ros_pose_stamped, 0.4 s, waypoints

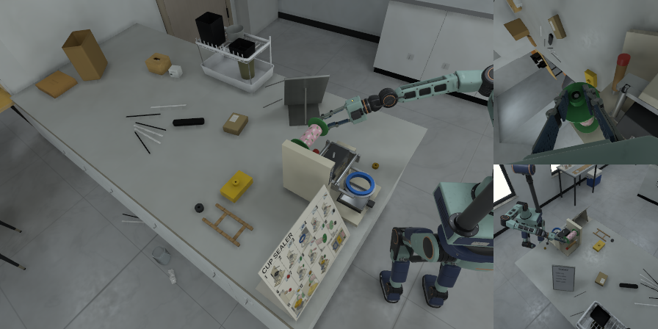R 364 596 274, -10 90 -42, -26 -43 -86, 34. Base. Camera -626 700 1243, 60 17 -78, 12 -99 -11
pose: {position: {x: 0.3637, y: 0.5964, z: 0.2735}, orientation: {x: -0.839, y: 0.085, z: 0.115, w: 0.525}}
gripper: {position: 0.0337}
base: {forward: 0.0000, left: 0.0000, turn_left: 0.000}

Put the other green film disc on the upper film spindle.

pose: {position: {x: 0.3522, y: 0.6031, z: 0.2732}, orientation: {x: -0.838, y: 0.086, z: 0.115, w: 0.526}}
gripper: {position: 0.0198}
base: {forward: -0.0001, left: 0.0000, turn_left: 0.000}
